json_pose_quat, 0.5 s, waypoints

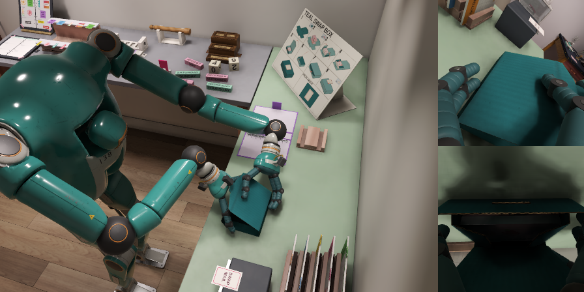R 547 9 27, 58 0 -81, -1 100 0, 126, tips 0 -91 135, 12 90 137, -12 90 136. L 603 20 68, -1 -92 -39, -80 -23 55, 86, tips 0 52 146, 12 -50 147, -12 -52 146. Base. Camera 719 -611 989, -24 64 -73, 95 30 -5
{"right": {"position": [0.547, 0.009, 0.027], "rotation": [0.307, -0.004, 0.952, 0.000], "gripper": 0.126, "thumb": [0.000, -0.091, 0.135], "index": [0.012, 0.090, 0.137], "middle": [-0.012, 0.090, 0.136]}, "left": {"position": [0.603, 0.020, 0.068], "rotation": [0.496, 0.743, -0.376, 0.247], "gripper": 0.086, "thumb": [0.000, 0.052, 0.146], "index": [0.012, -0.050, 0.147], "middle": [-0.012, -0.052, 0.146]}, "base": [0.000, 0.000, 0.000]}

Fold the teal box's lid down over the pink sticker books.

{"right": {"position": [0.532, 0.010, 0.032], "thumb": [0.000, -0.093, 0.134], "index": [0.012, 0.092, 0.135], "middle": [-0.012, 0.092, 0.135]}, "left": {"rotation": [0.494, 0.743, -0.377, 0.248], "thumb": [0.000, 0.052, 0.145], "index": [0.012, -0.051, 0.147]}}
